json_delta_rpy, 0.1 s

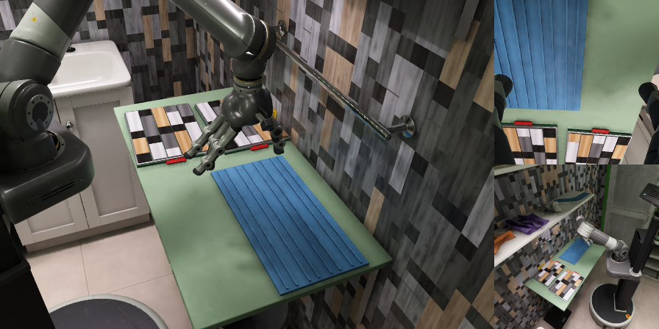R 437 -266 205, 0 0 -100, -92 39 0, 150, tips 0 -88 176, 30 123 159, 0 86 178, -30 125 157. Base. Camera -162 -827 818, 58 53 -62, 70 -72 3

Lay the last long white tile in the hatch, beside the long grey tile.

{"done": true}
